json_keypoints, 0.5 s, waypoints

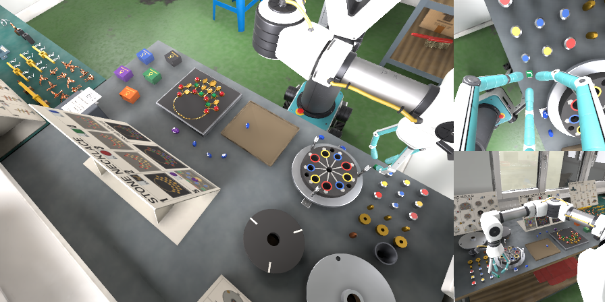R 456 257 40, -1 0 -100, 56 -83 0, 25, tips 0 -19 199, 16 10 200, -16 10 199. Base. Camera 898 60 668, -37 -29 -88, -51 86 -7
{"arm": {"points": [457.0, 257.3, 160.2, 444.0, 275.4, 40.2, 468.9, 238.2, 40.2], "thumb": [0.0, -18.6, 199.4], "index": [16.1, 9.7, 199.7], "middle": [-16.3, 9.6, 199.4]}, "base": [0.0, 0.0, 0.000]}

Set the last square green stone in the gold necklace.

{"arm": {"points": [457.3, 258.4, 131.0, 444.1, 276.4, 11.0, 469.8, 239.8, 11.0], "thumb": [0.0, -18.6, 199.3], "index": [16.2, 9.8, 199.6], "middle": [-16.3, 9.8, 199.4]}, "base": [0.0, -0.2, 0.000]}
